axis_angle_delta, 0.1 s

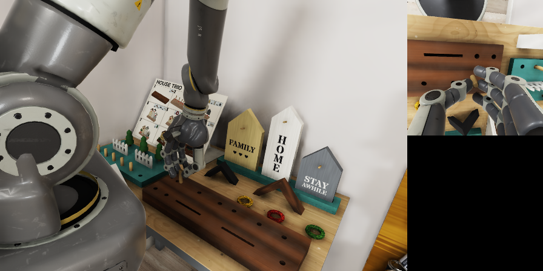R 421 224 110, -6 13 -99, -24 96 14, 6, tips 0 -16 175, 30 6 176, 0 14 179, -30 6 176. Base. Camera 41 -315 492, 60 71 -38, 78 -62 8

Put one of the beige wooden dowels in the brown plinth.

position: 1.9 -5.1 0.2; rotation: -0.85 0.53 -0.01 0.6; gripper: 0.0; thumb: 0.0 0.7 -0.3; index: 0.0 0.0 0.0; middle: 0.0 -1.0 -0.4; ring: 0.0 0.0 0.0
base: 0.0 0.0 0.0
